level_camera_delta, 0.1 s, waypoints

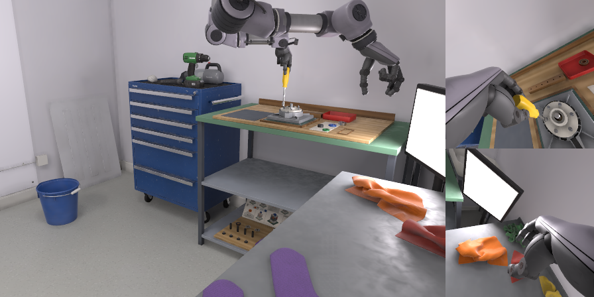R 444 123 1010, 0 100 0, 100 0 -2, 53, tips 15 13 124, 24 81 125, 5 81 126, -11 40 66, -27 38 59. L 330 136 1852, 3 100 0, -40 1 -92, 21, tips 15 -25 124, 22 -61 126, 5 -61 124, -12 -43 55, -28 -40 51. Base. Camera 1243, 0 29 96, 100 -1 0

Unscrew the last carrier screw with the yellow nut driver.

R500500500500500500501t501499500i500500500m500500500r500500500l500500499 L501499500500536499485t506462484i498521491m500520488r500500500l500500500 B500500500
